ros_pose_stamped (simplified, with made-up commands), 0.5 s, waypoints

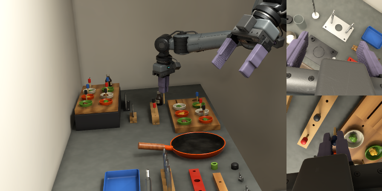R 471 -480 116, 6 -8 -99, -79 -61 0, 12. L 462 383 420, 67 22 -71, 31 -95 0, 94. Base. Camera 792 1320 673, -12 -95 -30, -99 15 -7
right_pose: {position: {x: 0.4711, y: -0.4798, z: 0.1158}, orientation: {x: 0.896, y: -0.440, z: 0.046, w: 0.023}}
right_gripper: {position: 0.0120}
left_pose: {position: {x: 0.4620, y: 0.3834, z: 0.4201}, orientation: {x: -0.913, y: -0.143, z: -0.379, w: 0.060}}
left_gripper: {position: 0.0940}
base: {forward: 0.0000, left: 0.0000, turn_left: 0.000}

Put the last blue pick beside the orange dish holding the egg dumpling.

right_pose: {position: {x: 0.4141, y: -0.4231, z: 0.1007}, orientation: {x: 0.936, y: -0.349, z: 0.047, w: 0.017}}
right_gripper: {position: 0.0091}
left_pose: {position: {x: 0.4619, y: 0.3835, z: 0.4201}, orientation: {x: -0.912, y: -0.143, z: -0.379, w: 0.060}}
base: {forward: -0.0001, left: 0.0000, turn_left: 0.000}
